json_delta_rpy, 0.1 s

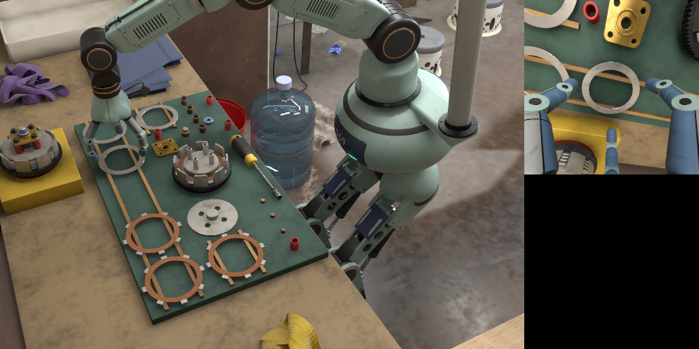R 616 -115 73, 0 0 -100, 29 96 0, 107, tips 0 -61 147, 53 31 147, -54 31 147. Base. Camera 785 989 940, -33 -67 -67, -90 44 0

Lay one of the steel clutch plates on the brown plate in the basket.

{"arm": {"position": {"x": -0.1, "y": 0.0, "z": -8.0}}}
